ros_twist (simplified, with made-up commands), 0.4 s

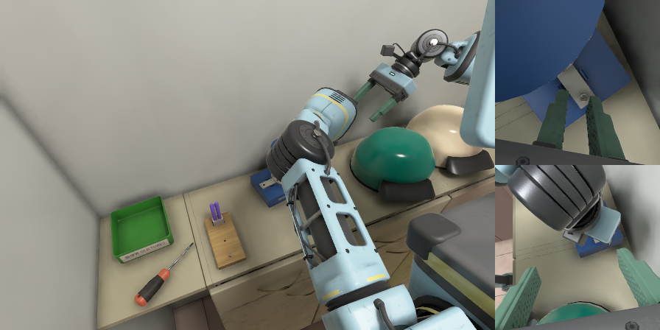R 561 -106 253, 0 72 -70, 100 0 0, 80. L 593 29 83, 16 25 -96, 77 -63 -4, 20. Base. Camera 56 400 690, 68 -20 -71, -34 -94 -6

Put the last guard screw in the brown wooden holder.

right_twist: {linear: {x: 0.000, y: 0.000, z: 0.000}, angular: {x: 0.00, y: 0.00, z: 0.00}}
right_gripper: {position: 0.080}
left_twist: {linear: {x: 0.019, y: -0.004, z: -0.007}, angular: {x: -0.02, y: -0.07, z: 0.19}}
left_gripper: {position: 0.020}
cmd_vel: {linear: {x: 0.000, y: 0.000}, angular: {z: 0.000}}
